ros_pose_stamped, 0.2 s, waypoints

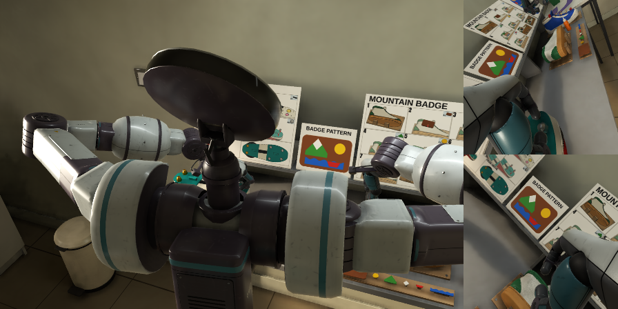R 508 -299 291, 1 -1 -100, 99 17 1, 9, tips 24 38 133, 26 79 135, 8 55 93. L 578 153 213, 14 3 -99, -33 94 -2, 12, tips 24 -35 133, 26 -81 135, 9 -54 92. Base. Camera -634 -244 1216, 79 26 -56, 24 -96 -10
right_pose: {position: {x: 0.5082, y: -0.2993, z: 0.2908}, orientation: {x: 0.644, y: 0.765, z: 0.002, w: 0.006}}
right_gripper: {position: 0.0090}
right_thumb: {thumb_x: 0.0239, thumb_y: 0.0375, thumb_z: 0.1335}
right_index: {index_x: 0.0262, index_y: 0.0791, index_z: 0.1351}
right_middle: {middle_x: 0.0084, middle_y: 0.0547, middle_z: 0.0926}
left_pose: {position: {x: 0.5777, y: 0.1528, z: 0.2128}, orientation: {x: -0.166, y: 0.983, z: 0.003, w: 0.074}}
left_gripper: {position: 0.0122}
left_thumb: {thumb_x: 0.0238, thumb_y: -0.0350, thumb_z: 0.1334}
left_index: {index_x: 0.0259, index_y: -0.0813, index_z: 0.1352}
left_middle: {middle_x: 0.0086, middle_y: -0.0540, middle_z: 0.0924}
base: {forward: 0.0000, left: 0.0000, turn_left: 0.000}

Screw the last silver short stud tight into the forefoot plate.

right_pose: {position: {x: 0.5081, y: -0.2994, z: 0.2909}, orientation: {x: 0.644, y: 0.765, z: 0.002, w: 0.007}}
right_gripper: {position: 0.0092}
right_thumb: {thumb_x: 0.0232, thumb_y: 0.0369, thumb_z: 0.1335}
right_middle: {middle_x: 0.0081, middle_y: 0.0546, middle_z: 0.0919}
left_pose: {position: {x: 0.5768, y: 0.1527, z: 0.2247}, orientation: {x: -0.170, y: 0.984, z: 0.005, w: 0.050}}
left_gripper: {position: 0.0118}
left_thumb: {thumb_x: 0.0239, thumb_y: -0.0346, thumb_z: 0.1334}
left_index: {index_x: 0.0259, index_y: -0.0807, index_z: 0.1352}
left_middle: {middle_x: 0.0086, middle_y: -0.0541, middle_z: 0.0926}
